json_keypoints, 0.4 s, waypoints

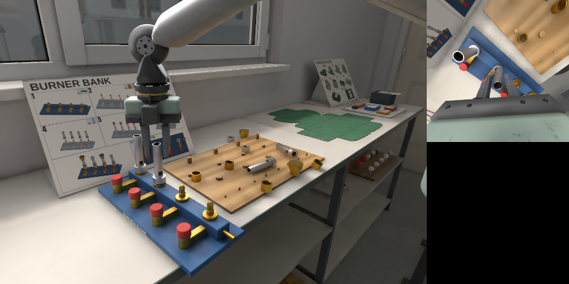R 571 -384 129, 0 -1 -100, -93 36 0, 29. Base. Camera 655 156 358, -35 -86 -36, -93 37 1
{"arm": {"points": [571.0, -383.8, 249.2, 594.1, -393.3, 129.2, 548.1, -375.5, 129.1]}, "base": [0.0, 0.0, 0.000]}

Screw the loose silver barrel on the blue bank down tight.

{"arm": {"points": [570.4, -384.2, 249.1, 580.6, -384.3, 129.1, 560.6, -384.9, 129.1]}}
